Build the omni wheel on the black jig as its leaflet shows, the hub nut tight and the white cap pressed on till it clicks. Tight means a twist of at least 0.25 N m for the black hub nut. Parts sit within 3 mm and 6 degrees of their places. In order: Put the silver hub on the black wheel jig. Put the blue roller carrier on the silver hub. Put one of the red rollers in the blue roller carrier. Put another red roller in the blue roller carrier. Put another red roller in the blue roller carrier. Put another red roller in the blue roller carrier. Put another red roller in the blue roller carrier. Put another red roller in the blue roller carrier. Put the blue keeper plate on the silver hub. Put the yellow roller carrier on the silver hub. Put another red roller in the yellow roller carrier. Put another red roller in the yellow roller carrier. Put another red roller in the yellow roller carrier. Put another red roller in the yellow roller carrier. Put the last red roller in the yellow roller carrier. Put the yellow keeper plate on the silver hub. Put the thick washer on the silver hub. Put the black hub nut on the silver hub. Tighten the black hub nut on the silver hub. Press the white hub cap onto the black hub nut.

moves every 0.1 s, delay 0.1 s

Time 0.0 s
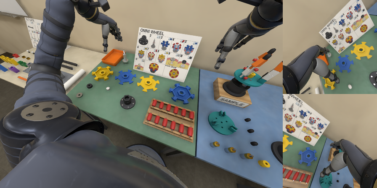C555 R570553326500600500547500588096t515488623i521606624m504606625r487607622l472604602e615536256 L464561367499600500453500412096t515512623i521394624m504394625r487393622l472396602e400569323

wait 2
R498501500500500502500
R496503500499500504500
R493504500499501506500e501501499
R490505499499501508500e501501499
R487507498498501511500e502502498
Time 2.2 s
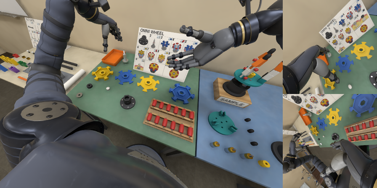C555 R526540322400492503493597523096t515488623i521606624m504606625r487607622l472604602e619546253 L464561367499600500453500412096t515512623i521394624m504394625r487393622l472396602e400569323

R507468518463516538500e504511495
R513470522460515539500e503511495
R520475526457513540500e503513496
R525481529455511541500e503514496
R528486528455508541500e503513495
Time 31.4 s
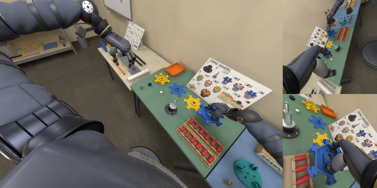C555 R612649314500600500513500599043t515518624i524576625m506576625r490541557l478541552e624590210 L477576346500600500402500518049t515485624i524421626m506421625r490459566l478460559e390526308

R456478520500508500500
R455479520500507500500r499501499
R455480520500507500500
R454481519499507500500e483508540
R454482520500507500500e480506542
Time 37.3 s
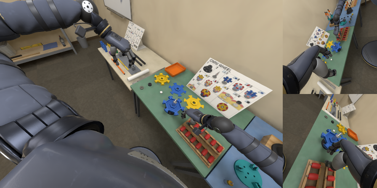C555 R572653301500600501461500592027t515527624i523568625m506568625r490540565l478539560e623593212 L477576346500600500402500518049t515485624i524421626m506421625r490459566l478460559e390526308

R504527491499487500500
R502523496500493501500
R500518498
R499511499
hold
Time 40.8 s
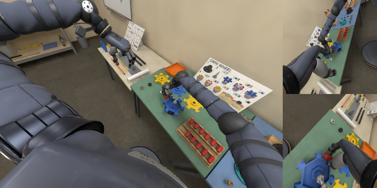C555 R549654352519594473444533576018t515531624i524564626m506564625r490542556l478542551e584589274 L477576346500600500402500518049t515485624i524421626m506421625r490459566l478460559e390526308

R502511499
R501504499
hold
hold
R500503499t502514496i499492497r500501500
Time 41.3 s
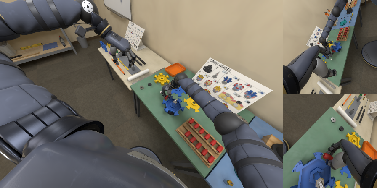C555 R549658353519595473444532577018t515531624i524564626m506564625r490542556l478542551e581590275 L477576346500600500402500518049t515485624i524421626m506421625r490459566l478460559e390526308

R500505497500501500500
R500507497
R500508498
R500505500
hold
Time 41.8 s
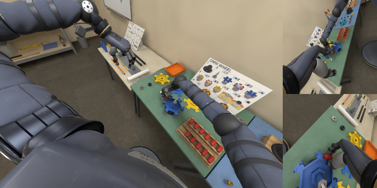C555 R549661352519595473445533577018t515530624i524563625m506564625r490543556l478542551e580592274 L477576346500600500402500518049t515485624i524421626m506421625r490459566l478460559e390526308

hold
hold
R500499499t501511497i499494499m500494498
Rt500504499i500498499m500498499
R500499500t500499500i500501500m500501500
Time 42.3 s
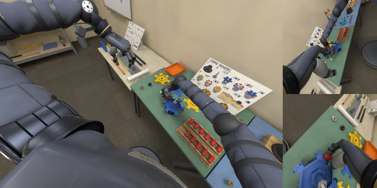C555 R549661352518595473445532577019t515530624i524563625m506564625r490543556l478542551e580592274 L477576346500600500402500518049t515485624i524421626m506421625r490459566l478460559e390526308

R500497500t500498500i500502500m500502500
R502487500t500497500i500503500m500503500
R507478500501500500500t500496500i500504500m500504500
R524479499503500502500t500496500i500504500m500504500r500500503l500498504e525491492
R542486497504500503500r500499504l500499503
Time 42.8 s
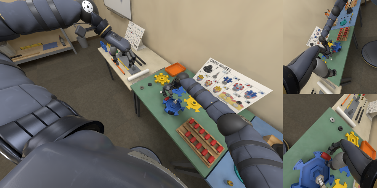C555 R552655352518595475445531577027t515526625i524567625m506568625r490543556l478542551e583590273 L477576346500600500402500518049t515485624i524421626m506421625r490459566l478460559e390526308

R550492494505500504500r500498507l501498506
R550496490505501504500r500499504l501499503
R549499484505501504500r499501504l500500502
R545500477505500504500r500500502l500500502
R539502468505500503500r500500502
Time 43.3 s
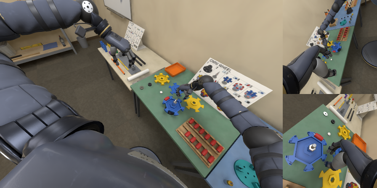C555 R578652346511598484444519580031t515524625i524569625m506570625r490542563l478540556e601590261 L477576346500600500402500518049t515485624i524421626m506421625r490459566l478460559e390526308

R532504462505500504500e533504452
R524507456505500504500r500499501l501500502
R517508452505501504500r500499501
R510511451505501504500
R506514454504500504500r500500501
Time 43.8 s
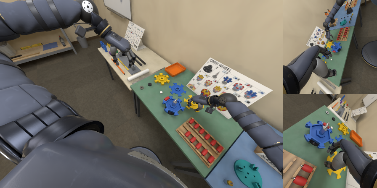C555 R592655324504600495444507582031t515524625i524569625m506570625r490540565l479539559e618593234 L477576346500600500402500518049t515485624i524421626m506421625r490459566l478460559e390526308

R503520464503500503500
R502524476503500502500
R500523487
R500518496500500501500
R500510500
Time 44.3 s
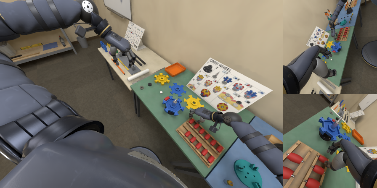C555 R593666309500600500443500582031t515524625i524569625m506570625r490541566l479539560e621596216 L477576346500600500402500518049t515485624i524421626m506421625r490459566l478460559e390526308

hold
hold
hold
R499509499
R498518498
R498519497
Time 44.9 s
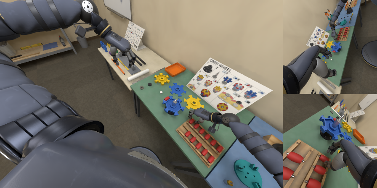C555 R593669309500600500443500582031t515524625i524569625m506570625r490541566l479539560e620598216 L477576346500600500402500518049t515485624i524421626m506421625r490459566l478460559e390526308

R500515498t500505500i500496500m500495500
R500509500t500511500i500489500m500488500
Rt500505499i500498500m500498499r500500499
R500501500t500500499i500498500m500497500r500499500
Rt501506498i499498499m500497498
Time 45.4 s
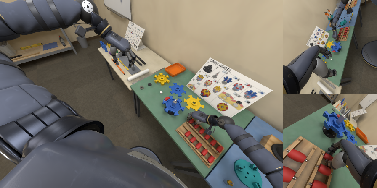C555 R592675309500600500443500582021t515528625i524563626m507564626r490541566l479539560e618601217 L477576346500600500402500518049t515485624i524421626m506421625r490459566l478460559e390526308

Rt501511498i499494499m499493499r500500498l500500498
R501498500t501516496i499492498m499492497r500500497
R501487500t501516496m499492497r500500497l501500497
R500474501500502500500r500500497
R497467505498509500500m500492497r500500497l501500498
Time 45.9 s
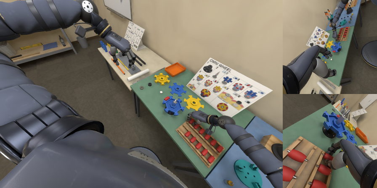C555 R592673309500600500443500582019t515529624i524563625m506563626r490540563l479539557e618600216 L477576346500600500402500518049t515485624i524421626m506421625r490459566l478460559e390526308

R495466509495514499500r500500497l500500498e508486506
R492469516494516499500r500500497l500500498
R489473522494517500500
R486478526494517500500r500501497l500501498
R485482528494517499500
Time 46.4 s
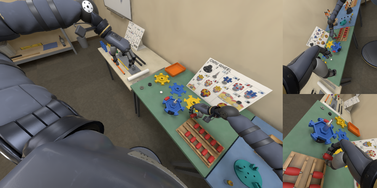C555 R589656315500600492465508593019t515529624i524563625m506563626r490540559l479540554e621595222 L477576346500600500402500518049t515485624i524421626m506421625r490459566l478460559e390526308

R484486530494517499500
R484489531494517500500r499501499l500501498
R483492532494517500500
R483494532495517499500
R483497532495517499500r500502499
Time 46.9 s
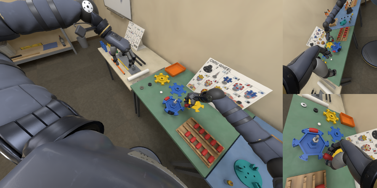C555 R580649331495598481497519598019t515529624i524563625m506563626r490541557l478541552e612596242 L477576346500600500402500518049t515485624i524421626m506421625r490459566l478460559e390526308

R483499532495517499500
R483502532494517499500
R484506531494516499500
R486512526496514499500
R490517518497512499500
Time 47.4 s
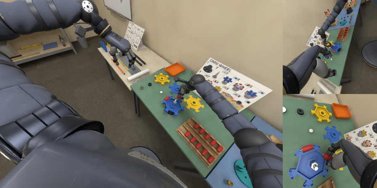C555 R571650349489595472529530591019t515530624i524563625m506563626r490543556l478541551e595595263 L477576346500600500402500518049t515485624i524421626m506421625r490459566l478460559e390526308

R496518509498507499500
R500516502
R500510500
hold
hold
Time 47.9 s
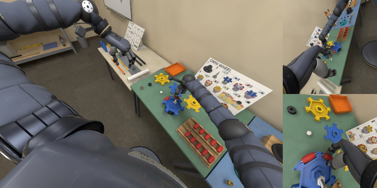C555 R568658354486594470539533586019t515530624i524563625m506563626r490543556l478541551e585595269 L477576346500600500402500518049t515485624i524421626m506421625r490459566l478460559e390526308

R500500499
hold
hold
R500503501
R500506503
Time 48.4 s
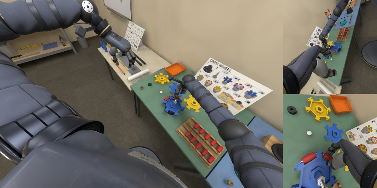C555 R568658354487595470539533586019t515530624i524563625m506563626r490543556l478541551e586595269 L477576346500600500402500518049t515485624i524421626m506421625r490459566l478460559e390526308

R499507502
R499507501
R500505500
hold
hold
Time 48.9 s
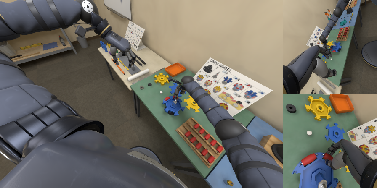C555 R568661355487594470539533586019t515529624i524563625m506563626r490543556l478541551e583596270 L477576346500600500402500518049t515485624i524421626m506421625r490459566l478460559e390526308

Rt500511497i499494498m500494498
Rt500504499i500498499m500498499
R500499500t500499500i500501500m500501500
R501497499500499500500t500498500i500503500m500502500
R501486498501498500500t500497500i500504500m500503500
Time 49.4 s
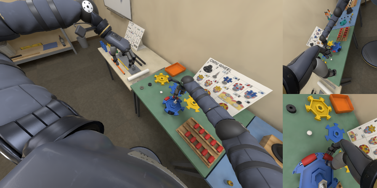C555 R568661355487594470539533586021t515528625i524564625m506565626r490543556l478541551e583596270 L477576346500600500402500518049t515485624i524421626m506421625r490459566l478460559e390526308

R502476496501497500500t500496500i500504500m500504500e516493495
R509476484503491500500i500505500m500505500r500499502l500500503e530497483
R516483471505486501500m500503500r500498506l500499503e541504468
R519490463505484501500r500499504l501498506
R518496460505483501500r500499503l500499504
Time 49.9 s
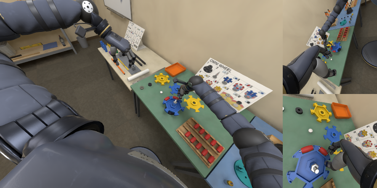C555 R573651346491596474524527593031t514524625i524570625m507570626r490541560l478541554e597595261 L477576346500600500402500518049t515485624i524421626m506421625r490459566l478460559e390526308

R516500459505483501500r500500502l500500503
R513502458505483501500l500500502
R511503458505483501500r500500502
R509504458505483501500r500500502
R506506457505484501500r500500502l500500501
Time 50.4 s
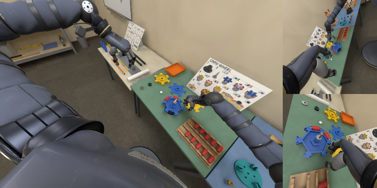C555 R581652323498598483492517598032t514524625i524570625m507570626r490541563l478540558e614597236 L477576346500600500402500518049t515485624i524421626m506421625r490459566l478460559e390526308

R504508457505484501500r500500502
R501509457505483501500
R498509457505483501500r500499501
R496511458505484501500r500499501l501499501
R495513460505484501500
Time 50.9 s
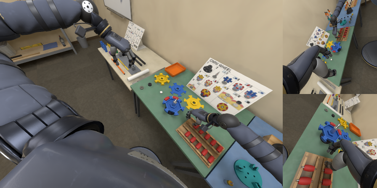C555 R581656300501600493461506592032t514524625i524570625m507570626r490540565l478540559e622594212 L477576346500600500402500518049t515485624i524421626m506421625r490459566l478460559e390526308

R495517466504485501500
R496521475503488501500e503493485
R498521487502494501500
R500517497
R499510500
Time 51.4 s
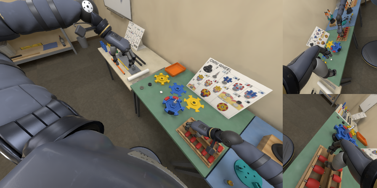C555 R579666287500600500444500583032t514524625i524570625m507570626r490540566l479539560e624590200 L477576346500600500402500518049t515485624i524421626m506421625r490459566l478460559e390526308

hold
hold
hold
R500509498
R500517497
R499518498
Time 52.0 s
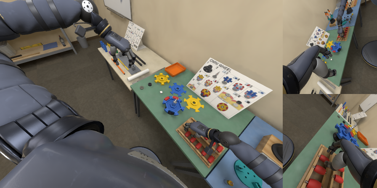C555 R579669287500600500444500583032t514524625i524570625m507570626r490540566l479539560e624591200 L477576346500600500402500518049t515485624i524421626m506421625r490459566l478460559e390526308

R499514500t501505500i499496500m500495500
R500509500t501512500i499488500m500488500
R501504500t501505499i499498500m500497499l500500499
Rt500501500i500498500m500498499l500501500
R500501499t500505498i500498499m500496498
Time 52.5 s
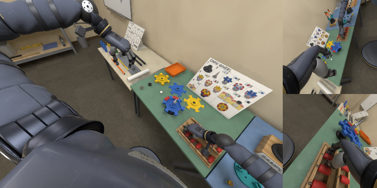C555 R579675286500600500444500583021t515529625i524564626m507564626r490540566l479539560e622594201 L477576346500600500402500518049t515485624i524421626m506421625r490459566l478460559e390526308

Rt500510497i500493498m499492498r500501498l500501498
R500498500500499500500t501516496i499491498m499490497r500500497
R500486500t501516496
R499473502500497499500r500500497l501500498
R494467508499491497500r500500497l501501498
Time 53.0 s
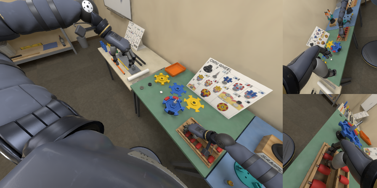C555 R579673286500600500443500582019t515529624i524563625m506563626r490540564l479540558e623593200 L477576346500600500402500518049t515485624i524421626m506421625r490459566l478460559e390526308

R487468515498485496500l501501498
R482473523497483495500r500500497l500500498
R479479528497483495500
R478483530497483495500r500501497l500500498
R477486530497483495500
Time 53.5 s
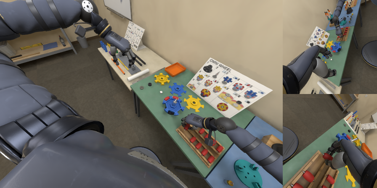C555 R572657295508600498424508565019t515529625i524563625m506563626r490540560l479540554e624592214 L477576346500600500402500518049t515485624i524421626m506421625r490459566l478460559e390526308

R476488530498482495500r500501498l500501498
R475490530498482495500
R475492531498483495500
R475493531498483495500r499501499l500501498
R476495531498483494500e473492548
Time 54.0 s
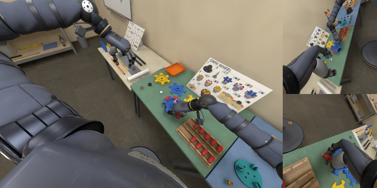C555 R559651312519598497408518535019t515530625i524563625m506563626r491541557l478541552e615593241 L477576346500600500402500518049t515485624i524421626m506421625r490459566l478460559e390526308

R476496531498483494500e470490546
R475498531498483495500r500502499
R475502531498483495500
R479507526498485496500
R484513519499487496500
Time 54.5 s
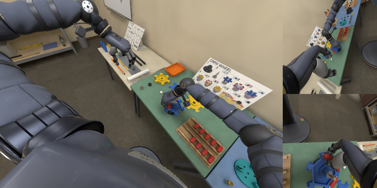C555 R546650330529596501404529502019t515530624i524563625m506563626r490543556l478542550e596589266 L477576346500600500402500518049t515485624i524421626m506421625r490459566l478460559e390526308

R492517510500492498500
R498516503
R501510500
hold
hold
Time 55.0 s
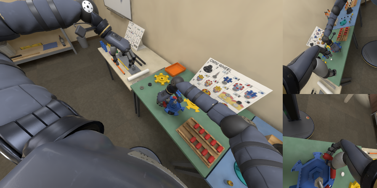C555 R542658335532595503406532490019t515530624i524563625m506563626r490543556l478542550e586590272 L477576346500600500402500518049t515485624i524421626m506421625r490459566l478460559e390526308

hold
R500501497499499499500
R501503495
R501504496
R501506498
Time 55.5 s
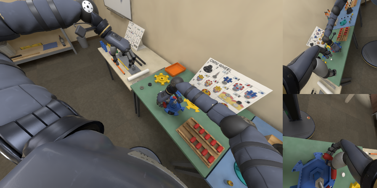C555 R542658334533594503406533489019t515530624i524563625m506563626r490543556l478542550e586591272 L477576346500600500402500518049t515485624i524421626m506421625r490459566l478460559e390526308

R500506500
R500506500
R500504500
hold
hold
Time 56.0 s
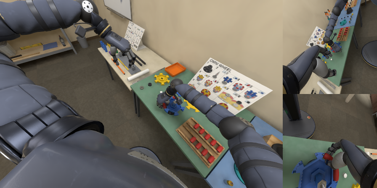C555 R542661334533594503406533489019t515530624i524563625m506563626r490543556l478542550e585592271 L477576346500600500402500518049t515485624i524421626m506421625r490459566l478460559e390526308

hold
R500499500t500508498i499496499m500496499
Rt499500500i500499500m500499500
R500499500t500498500i500502500m500501500
R500497500t500497500i500503500m500503500
R501486499500501501500t500497500i500504500m500504500
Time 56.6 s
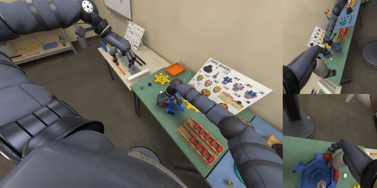C555 R542661334533594503406533489021t515528625i524564626m506564626r490543556l478542550e585592271 L477576346500600500402500518049t515485624i524421626m506421625r490459566l478460559e390526308

R504474498500504502500t500496500i500505500m500506500r500499502l500499501
R514471492501510503500r500496504l501498505e528489489
R524475486502515504500m500502499r500499505l500498504
R532484481502517505500r500499503l501498506
R536491480502517505500r500501504l500500503
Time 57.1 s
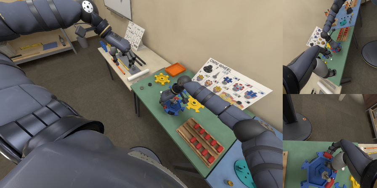C555 R548650331529596500404529503031t515524625i524569626m506570626r490541559l478540554e597588266 L477576346500600500402500518049t515485624i524421626m506421625r490459566l478460559e390526308

R537496479502518505500l500500503
R537500479502518505500r500501503l500500502
R537503479502517505500t500501500r500500502
R537504479503517505500
R537506478503518505500r500499501l501500501e522498456
